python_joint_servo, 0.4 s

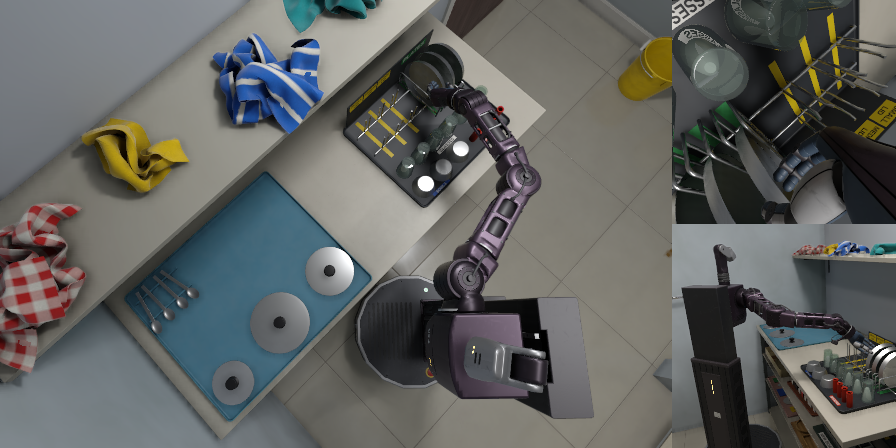R joints 100 133 -102 67 88 -37 -111, 5 -797 150, -19 -89 -42, 80 11 -59, 20, tips 13 23 104, 17 56 105, 3 55 105, -10 55 102, -23 57 91. Torso joints 713. Base. Camera 360 -102 1290, -1 -21 -98, -100 1 0
arm.servo_j([1.742, 2.314, -1.776, 1.168, 1.531, -0.647, -1.932])
arm.gripper.move(0.020)
arm.move_thumb(0.013, 0.023, 0.104)
arm.move_index(0.017, 0.056, 0.105)
arm.move_middle(0.003, 0.055, 0.105)
arm.move_ring(-0.010, 0.055, 0.102)
arm.move_little(-0.023, 0.057, 0.091)
torso.move(0.713)
base.move(0.000, 0.000, 0.000)

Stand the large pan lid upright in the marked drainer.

arm.servo_j([1.677, 2.358, -1.762, 1.309, 1.455, -0.635, -1.781])
arm.gripper.move(0.019)
arm.move_thumb(0.012, 0.024, 0.105)
arm.move_index(0.017, 0.055, 0.105)
arm.move_middle(0.003, 0.056, 0.105)
arm.move_ring(-0.010, 0.056, 0.102)
arm.move_little(-0.023, 0.057, 0.092)
